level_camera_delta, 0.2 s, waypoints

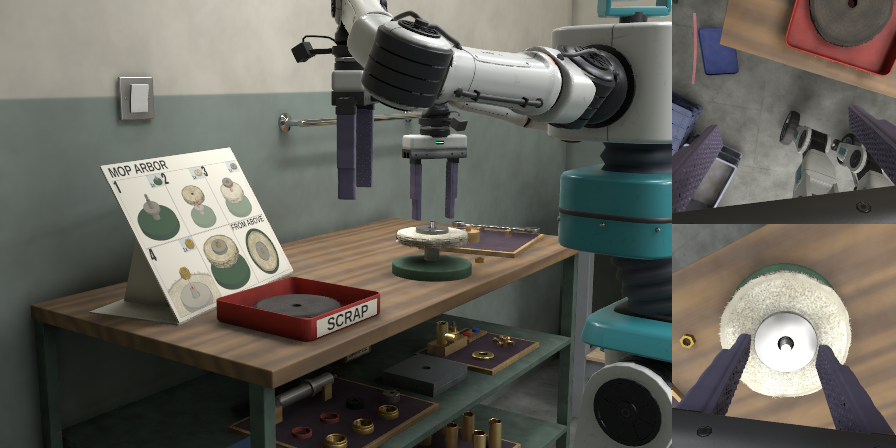R 205 279 1733, -1 100 0, -94 -1 -34, 66. L 29 153 1217, 0 100 0, 21 0 98, 128. Base. Camera 1227, 0 17 99, 100 1 0

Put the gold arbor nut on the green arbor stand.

R515483513500463500474 L500500500 B500500500
